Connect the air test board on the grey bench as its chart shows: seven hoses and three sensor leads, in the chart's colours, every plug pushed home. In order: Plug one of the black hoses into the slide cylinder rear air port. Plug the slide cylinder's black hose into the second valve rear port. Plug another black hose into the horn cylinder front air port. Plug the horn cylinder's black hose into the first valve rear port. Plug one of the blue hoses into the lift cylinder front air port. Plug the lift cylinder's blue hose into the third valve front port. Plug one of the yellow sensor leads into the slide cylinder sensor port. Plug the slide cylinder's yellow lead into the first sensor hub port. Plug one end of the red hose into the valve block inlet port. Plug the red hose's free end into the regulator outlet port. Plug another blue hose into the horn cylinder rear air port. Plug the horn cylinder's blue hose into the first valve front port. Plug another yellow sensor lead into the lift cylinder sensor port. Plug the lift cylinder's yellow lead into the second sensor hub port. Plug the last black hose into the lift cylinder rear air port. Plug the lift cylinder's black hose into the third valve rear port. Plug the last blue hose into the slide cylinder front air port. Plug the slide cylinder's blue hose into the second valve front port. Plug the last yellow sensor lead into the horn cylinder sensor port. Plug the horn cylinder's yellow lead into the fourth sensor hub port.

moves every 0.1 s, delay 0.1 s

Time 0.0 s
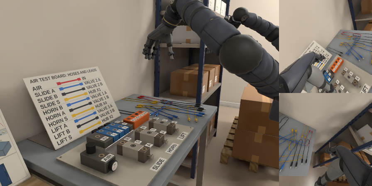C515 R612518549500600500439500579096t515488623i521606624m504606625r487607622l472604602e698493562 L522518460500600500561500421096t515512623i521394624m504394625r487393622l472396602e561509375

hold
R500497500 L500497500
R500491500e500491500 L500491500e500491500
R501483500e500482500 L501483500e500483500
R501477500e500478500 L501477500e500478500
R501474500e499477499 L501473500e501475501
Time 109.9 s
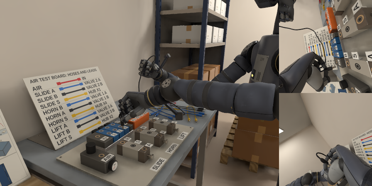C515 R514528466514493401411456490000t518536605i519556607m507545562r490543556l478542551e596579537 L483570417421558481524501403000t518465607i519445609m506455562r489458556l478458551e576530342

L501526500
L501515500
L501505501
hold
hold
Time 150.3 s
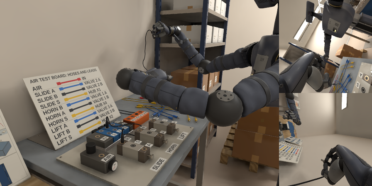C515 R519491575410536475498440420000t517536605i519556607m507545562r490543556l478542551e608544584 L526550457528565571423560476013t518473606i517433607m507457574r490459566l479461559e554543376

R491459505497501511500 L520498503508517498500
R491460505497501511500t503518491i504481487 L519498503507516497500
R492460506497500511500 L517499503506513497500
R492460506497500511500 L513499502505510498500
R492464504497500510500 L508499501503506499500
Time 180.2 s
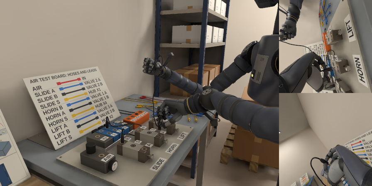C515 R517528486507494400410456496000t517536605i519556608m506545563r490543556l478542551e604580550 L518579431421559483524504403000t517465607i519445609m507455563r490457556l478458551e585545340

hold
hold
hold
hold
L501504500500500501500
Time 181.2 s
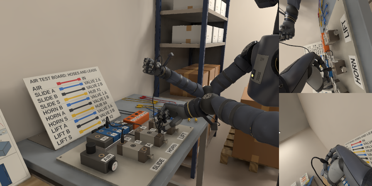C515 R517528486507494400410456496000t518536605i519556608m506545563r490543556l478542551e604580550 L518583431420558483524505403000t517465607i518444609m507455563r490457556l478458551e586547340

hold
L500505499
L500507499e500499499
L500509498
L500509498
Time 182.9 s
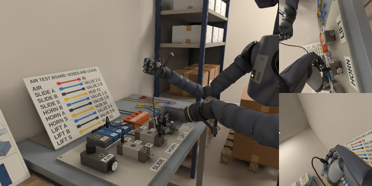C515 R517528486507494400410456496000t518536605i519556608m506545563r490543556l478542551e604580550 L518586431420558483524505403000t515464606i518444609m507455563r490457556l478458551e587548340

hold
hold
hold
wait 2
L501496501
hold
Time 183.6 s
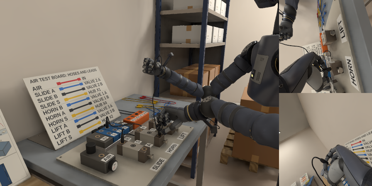C515 R517528486507494400410456496000t518536605i519556608m506545563r490543556l478542551e604580550 L518586431420558483524505403000t517465606i519444609m507455563r490457556l478458551e586548341

L501496501
hold
hold
L501499501
L501501501i505521484
Rt503518490i505481485 Lt502484491i503514489m500501502r500501502l500501501
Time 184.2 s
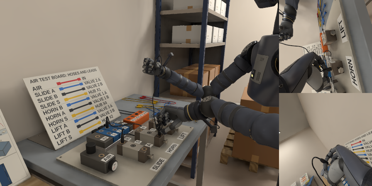C515 R517528486507494400410456496000t518536605i519556608m506545563r490543556l478542551e604580550 L518585431420557483524505403000t517465607i519445609m507455563r490457556l478458551e586548341

Lt501495497i501501496m499500506r500501504l500501503
Lt501505500i499492499m499502508r500501506l501503506
Lt501507500i498490499m500501509r500501505l501502507
Lt501508501i498490500m500500502r500500502
L501501500t500504500i499496500m500500502r500500502
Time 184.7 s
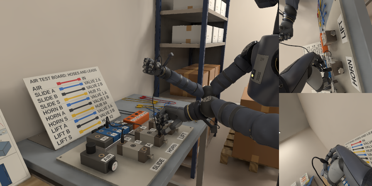C515 R517528486507494400410456496000t518535605i519555607m506545563r490543556l478542551e604580550 L518585432420558483524505403008t518470606i518436608m506457573r490459562l479461558e586548341

Lt500501500m500500502r500500502
L501500500500500499500t500499500i500501500l500500501
L504499500501500495500i500501500r500500502
L506497501502500491500
L508496502503500488500r500501501
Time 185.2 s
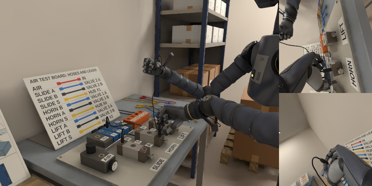C515 R517528486507494400410456496000t518535605i519555607m506545563r490543556l478542551e604580550 L519585432423562484525505403011t518472607i517434608m506457574r490459565l478461560e586547341

L509495502504500486500r500501501
L510492503504500485500
L510488505503500484500
L511478508503500483500
L512467511503502484500t500501500i500499500
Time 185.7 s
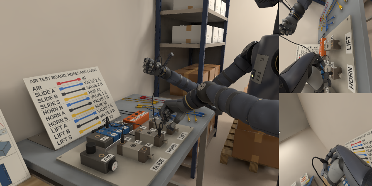C515 R517528486507494400410456496000t518535605i519555607m506545563r490543556l478542551e604580550 L525581434443581488526504403011t518471607i517435608m506457574r490460566l478461560e583541340

L508457512502507490500
L503451511500512496500
L499449510499515501500
L497450509499516505500e488481507
L496452509498516506500e488482506
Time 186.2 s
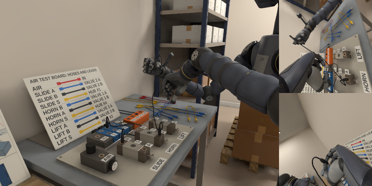C515 R517528486507494400410456496000t518535605i519555607m506545563r490543556l478542551e604580550 L528556440450587498507502400012t518472607i517434608m506457575r490460566l478461560e576532343

L496454508498517506500
L496460509498517506500
L496468509498517506500
L495478509498517506500
L495485509499516506500
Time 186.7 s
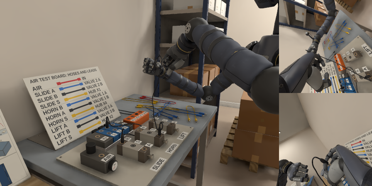C515 R517528486507494400410456496000t518535605i519555607m506545563r490543556l478542551e604580550 L525534446442580513475497403012t518472607i517434608m506457575r490460566l478461560e569525348

L496491509499516506500
L496494509498517506500
L497495509498517506500
L496495509498517507500
L496495509498517507500
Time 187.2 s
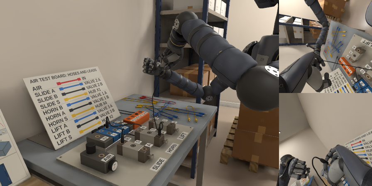C515 R517528486507494400410456496000t518535605i519555607m506545563r490543556l478542551e604580550 L523529451440574530446490417012t518472607i517434608m506457575r490460566l478461560e564525353

L496495509498516506500
L496495509498516506500
L496495509498517506500
L495495509498517506500e491496513
L495494509498517506500
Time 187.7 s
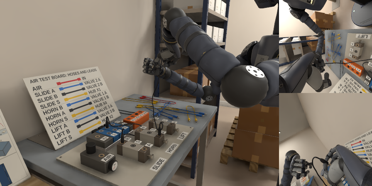C515 R517528486507494400410456496000t518535605i519555607m506545563r490543556l478542551e604580550 L521526457444568547424479439012t518472607i517434608m506457575r490460566l478461560e558526361

L496494509498517506500
L496495510498516506500
L495495510498516507500
L495494510499517507500
L495494509498517506500
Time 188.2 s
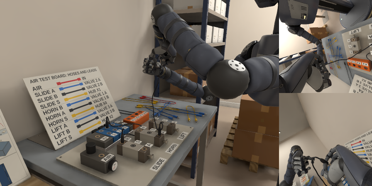C515 R517529486507494400410456496000t518535605i519555607m506545563r490543556l478542551e604579550 L519523463453564561412467467012t518472607i517434608m506457575r490460566l478461560e553523370

L495494510498516506500
L495495515498516506500
Rt504518491i505481484 L495495521498515506500
L496497527499509504500
L498498529
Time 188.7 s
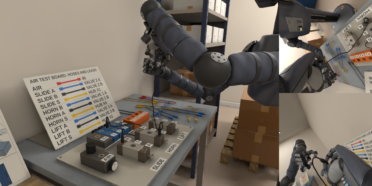C515 R517528486507494400410456496000t518535605i519555607m506545563r490543556l478542551e604579550 L516520472467561572410457495012t518472607i517434608m506457575r490460566l478461560e548520384

L499500518500500500500
L500500505500500500500
hold
hold
hold
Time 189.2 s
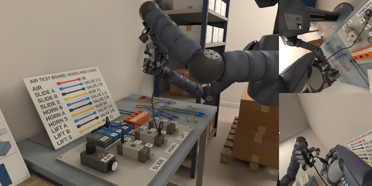C515 R517528486507494400410456496000t519535606i519555607m506545563r490543556l478542551e604579550 L516520478467561572410456496012t518472607i517434608m506457575r490460566l478461560e546518391

hold
L500501501
L500502500e500498497
hold
hold
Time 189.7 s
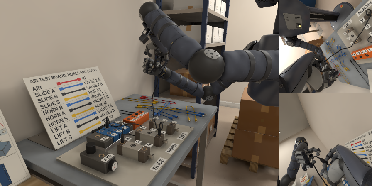C515 R517528486507494400410456496000t519535606i519555607m506545563r490543556l478542551e604579550 L516521478467561572410456496012t518472607i517434608m506457575r490460566l478461560e546518390

hold
L504504507496498500500
L508508515492496501500
L509510523491496501500
L508510527491496500500
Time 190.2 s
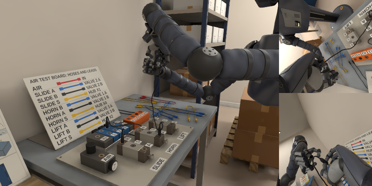C515 R517528486507494400410456496000t519535606i519555607m506545563r490543556l478542551e604579550 L518523482464566566411455496012t518472607i517434608m506457575r490460566l478461560e546517393

L504507524
L500504518498499500500
Rt501519491i504481486 L499502509
Rt501520488i504481488
hold
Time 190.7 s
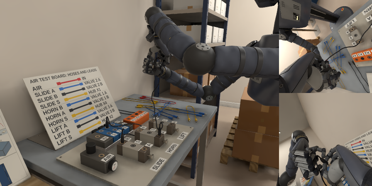C515 R517528486507494400410456496000t519535606i519555607m506545563r490543556l478542551e604579550 L519526492462571560411455497012t518472607i518434608m506457575r490460566l478461560e545515403

hold
L500500501
Lt500497500i500502501
Rt502520488i504480485 Lt500495500i500505501
Li500505500
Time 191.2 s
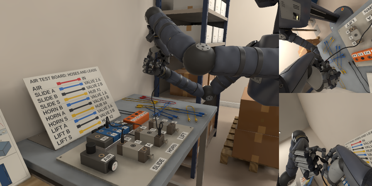C515 R517528486507494400410456496000t518536605i519556608m506545563r490543556l478542551e604579550 L519526492462571560411455497011t518471607i518434608m506457575r490460566l478461560e545515403

Li501506500
Li501506500
Lt500504500i501506500
Li501506499
Li501506499
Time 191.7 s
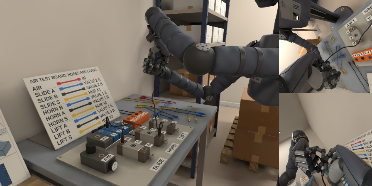C515 R517528486507494400410456496000t517536605i519556608m506545563r490543556l478542551e604579550 L519526492462571560411455497005t518469607i519442609m506457575r490460566l478461560e545515403

Lt500499499i500502498
Lt501491497i501507495m500500498r500500498l501499498
Lt502483493i503514491m500500497r500500497l501500497
Lt502479489i504519486m500500497
Lt502480489i504519487m500500497r500500497l501500497
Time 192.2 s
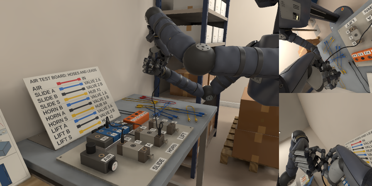C515 R517528486507494400410456496000t517536605i519556608m506545563r490543556l478542551e604579550 L519526492462571560411455497001t518467606i519445607m507457572r490460564l479461558e545515403

Rt503515492i503484489m500499502r500499501l500499501 Lt502480488i504520486m500500497r500500497
Rt502505498i501496495m500499506r500498504l501498503 Lm500500497l501500498
Rt501495501i499507499m500499507r500499506l501498507 Lt502482489i504519487m500500497r500500497l500500498
Rt500492502i498509499m500500506r500498508l501498507 Lt501486492i503515491m500500497l500500498
Rt500491503i498509500m500500506r500499506 Lt501489494i502513493m500500497r500499497l500500498
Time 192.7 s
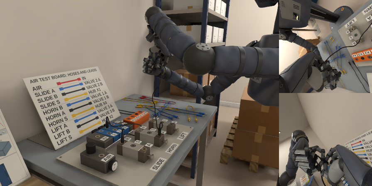C515 R517529486507494400410456496003t517534605i519560607m506544569r490541561l479539556e604579550 L519526492462571560411455497000t518466607i519445608m507456568r490460560l479461554e545515403

Rt500493502i499505501m500500502r500499503 Lt500490495m500500497r500499497l500499498
Ri500501500m500500502r500500502l500500501 Lm500500497
R500500501t500498499i500501500m500500502 Lr499499499l500499499
R500501509m500500502 Lt501489494m500499498l500499499
R501502520t500500499
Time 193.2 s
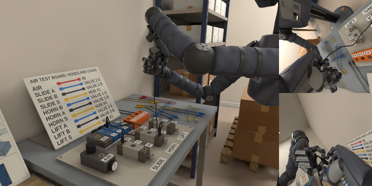C515 R517528486507494400410456496014t517526607i517567608m506544574r490540566l478539559e604579550 L519526492462571560411455497000t518466607i520445609m507456564r490459557l479460552e545515403

R503504524 Lr500498499l500499499
R506505523
R505504514
hold
hold
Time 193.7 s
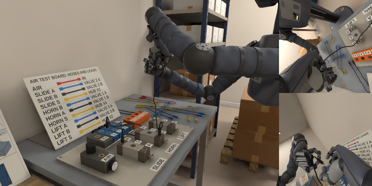C515 R519530497507494400410456496015t517526606i517568608m506544574r490540566l478539559e608580553 L519526492462571560411455497001t518466607i520445609m507455563r490457556l478458551e545515403

hold
hold
hold
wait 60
R502502516e504500509 L495503495502495500500
R504506530t499496500i499504500e509499515 L489506489504489500500e501507481
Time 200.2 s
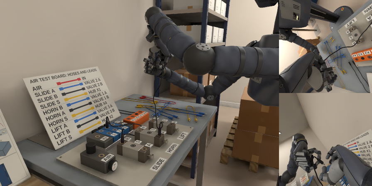C515 R519530496507494400410456496015t517526606i517568608m506544574r490540566l478539559e608580553 L519526492462571560411455497001t518466607i520445609m507455563r490457556l478458551e545515403

R506511527505503497500t498488503i498513503e516496521 L484509485505486500500e502509476
R508514515511507494500t497486507i498514506e521493527 L482510484506484500500e503512475
R508515506513509492500t498490505 L482511483506483499500e504513476
R506514501513509491500t499495503 L482511482506483499500
R504514500514509491500i500501500 L482511483506483500500
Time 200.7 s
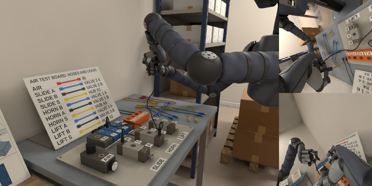C515 R522537507498507400407464499035t515513612i515581613m506544574r490540566l478539559e617577566 L510531484447566554415458469001t518466607i520445609m507455563r490457556l478458551e546520391

R503515500514509492500 L481511484506483500500
R504514500514509492500 L481510484506483499500
R504514499514508491500 L482511483506483499500
R504514499514508491500 L482511483506483500500
R504514499514509491500 L481511483506483500500
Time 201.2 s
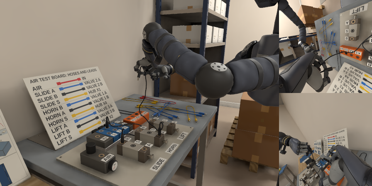C515 R524546507485534407402479508037t515511612i515582613m506544574r490540566l478539559e623563581 L499537475432561541430464438001t518466607i520445609m507455563r490457556l478458551e549527380

R504514499514509491500 L481511484507483500500
R503514499514509492500 L481511485506483500500
R503514499514509492500 L481511484506483499500
R503515498514509491500 L481510484506483499500e506504488
R503514498515510491500 L480510484506483500500
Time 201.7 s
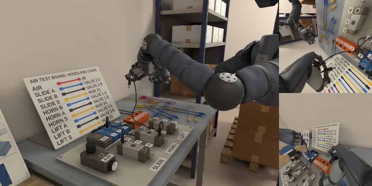C515 R525555507478560423403492521037t515511612i515582613m506544574r490540566l478539559e621558584 L488543465422558524454474415001t518466607i520445609m507455563r490457556l478458551e553532373

R503515498515509491500 L480510484506483500500t501488494i502513492
R502515499514509492500 L481511484506483500500
R502515498514509492500 L481510484506483500500t501487493i502514491
R503514498514509491500 L480511484506483500500t501486492i503515490
R503515498514509491500 L480510484506483500500t501489494i503512492
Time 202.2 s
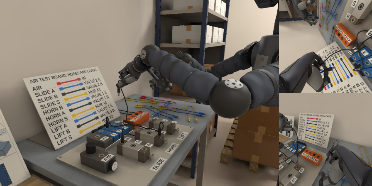C515 R527565507478581446407500538037t515511612i515582613m506544574r490540566l478539559e611558579 L476549455418557504484485402001t518466607i519446609m507455563r490457556l478458551e555536369

R502516498514509491500 L480511485506483500500t501488494i502513492
R502516497514509491500 L480511485506483500500
R502515497515508491500 L480512485505483499500
R502516498515508491500 L481514485505484499500t501485492i503515490
R502516498514509492500 L484523487505486500500t501483490i503517488
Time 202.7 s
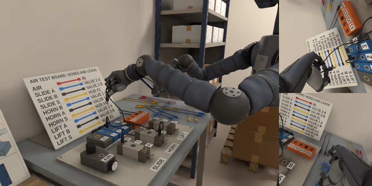C515 R528574507486595473415503553037t515511612i515582613m506544574r490540566l478539559e598557570 L465555446421559484517496402001t518466607i519446609m507455563r490457556l478458551e556541371

R502517498514509492500 L489532491503490501500t502481489i504519487
R501523498513508492500 L494535495501494500500t502479487i504520485
R501529498510507493500e490503483 L497534498t502480488
R501532499506504496500 L500531500t501484491i503516489m500499499r500499499l500499499
R501529500 L501526500500500501500t501489494i503512492
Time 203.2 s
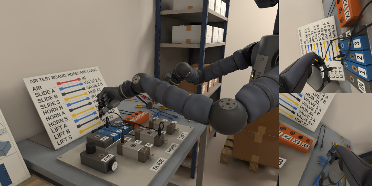C515 R530586507499600498425501566037t515511612i515582613m506544574r490540566l478539559e589557559 L459572441425561474533501406001t518466607i519446609m507455563r490457556l478458551e557549374

R502518500 L501515500i502512492
R501505500500500500500 Ll500500501
R500500500
L500500500
R500501500
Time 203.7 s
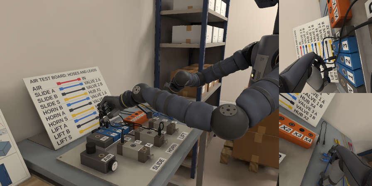C515 R530594507500600500426500567037t515511612i515582613m506544574r490540566l478539559e591560558 L460579441424560474533501406001t518466607i519446609m507454562r490456555l478458551e559553375

R499509501 L500501500500500501500
R499517501 L501501500499500502500
R498517501 L501502500499500503500
R496513502 L501502500499500503500
R492507503 L501503499499500503500
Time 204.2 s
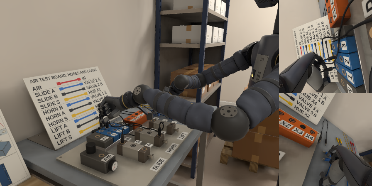C515 R529600508500600500426500567037t515511612i515582613m506544574r490540566l478539559e592563558 L460580441423558474533501406002t518466607i519446609m507454562r490456555l478458551e559554375

R489501504t501504495i501496494 L500504499499500503500
R494492503500498500500t502512494i502488495 L500506499
R501486502500495500500t502512495 L500507500
R504488504500489500500t502510498i501490499e504490515
R503494507500484500500t500504498i500496498m500500499r500500499e508489521 Lt501486493i502514491r500500501
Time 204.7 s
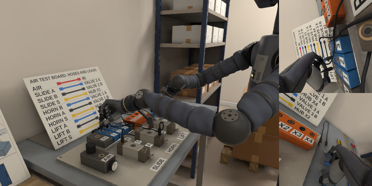C515 R526598509500600500424500564022t516521607i517572608m506544574r490540566l478539559e592561559 L459582441420554473533501406001t518466607i519446609m507454562r490456555l478458551e561556375

R502497508500482500500t500498500i500497500m500499500r499500500 Lt501484491i503516489
R502498508500482500500t500498500i500499500r500500501 Lt501482490i503518487
R501498507500484500500t500502501m500500501r500500501 L500502499t502480488i504520485
R501498505500488500500t500505499i501494498m500500499r500500499 Lt503478487i505521484
R501499503499493500500t501512496i502488495m500500497r500500497l501501498 Lt503477486i505522483
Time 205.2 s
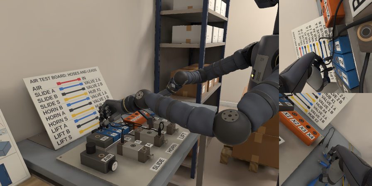C515 R528596513500600501407500537017t517523606i517568608m506543574r490540567l478539559e598557569 L460582441421554473533501406001t518466607i519446609m507454562r490456556l478458551e561556375

R500500501t500501500i500499500m500501500r500500499l501500500
R500501500500500500500t500498501i499505502m500500501r500500501l500500501
hold
R499501500m500500501
R496506499500503500500 L500505499
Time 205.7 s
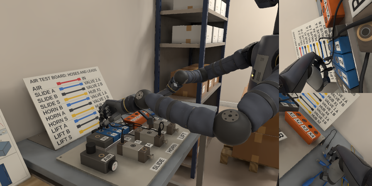C515 R528596514500600500405500532013t517527606i517566607m506543574r490540566l478539560e599556571 L460582441421554473533501406001t518466607i519446610m507454562r490456556l478458551e561556375

R494511498500504500500 L500508499
R496513498500503500500 L500511499
R498513499 L500513498
R501511499 L500513497
R504509499 L500515497
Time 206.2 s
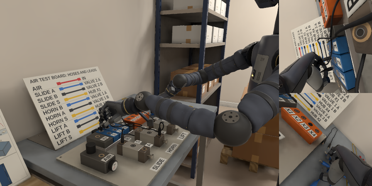C515 R526601513500600500407500536014t517527606i517567608m506544574r490540566l478539560e599559569 L460584441420554474533502405001t517466607i518445610m507454562r490456556l478458551e561557375

R503508499 L500518496
L500520495
Ri500501501
L499519495
hold
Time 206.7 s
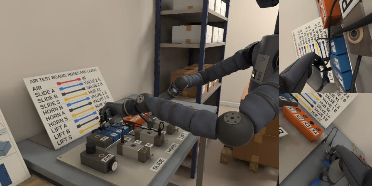C515 R528602513498600500406498535014t517527606i518566607m506544574r490540566l478539560e600559569 L460584441419553474532503405000t516465606i518445610m507454562r490456556l478458551e562558375

Ri499502501
hold
hold
R499506501i499502502
hold
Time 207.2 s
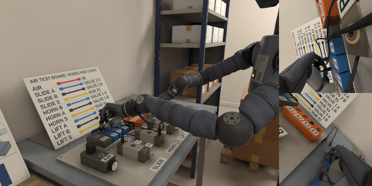C515 R528602513498600500406498535014t517527606i517567607m506544574r490540566l478539560e600560569 L460585441420554474532503405000t516465606i518445610m507454562r490456556l478458551e562558375

Ri499503502
R498506501 L499510497
R498506500500501497500t500501500i500500501 L499503499
Rt500505500i500496500 L499499500
Ri500495500 L499497501499500499500
Ri500496500 L499496501
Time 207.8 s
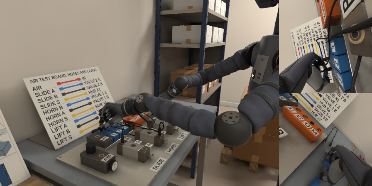C515 R527602512499600501407498536012t517528606i518565608m506544574r490540566l478539560e599560569 L460585441421555473533502406000t517465607i518445610m507454562r490456556l478458551e561558375

Rt500502500i500495500
Rt500502500 Lt502482489i504519486r499500499l501500499
Rt500503500i500495501 Lt501486492i503515489m500500499
Rt500504500i500495501 Lt501489494i503513491
Rt500504500
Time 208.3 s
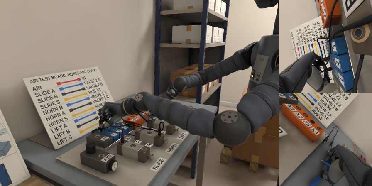C515 R527604512500600500407500536004t517532607i518559608m506544574r490540566l478539560e599560568 L460585441421555473533501406001t518465607i519445610m507454562r490456555l478458550e561557375

Rt500501499i500498499 Lm500501501
Rt501510494i502490494m500500498r500500498l501500498 L501496500
Rt503518489i504483489m500500497r500500497
R501501500t503521487i504481487m500500497l501501497 L501496501
Ri504481487m500500497r500500497l501500497 Ll500500501
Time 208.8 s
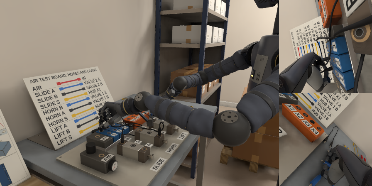C515 R527604513500600500407500536000t517535605i519556607m506544573r490540565l479539558e599560568 L460585441421555473533501406001t518466607i518446610m507455563r489457555l478458550e561557375

Rm500500497r500500497l501500497 Lt501486492i503515490
Rm500500497r500500497l500500498 Lt501483490i504517488
Rm500500497r500500497l500500498
Lt500486492i503514491
Rt503520488m500500497r500501497l500501498 L501499500i503514490
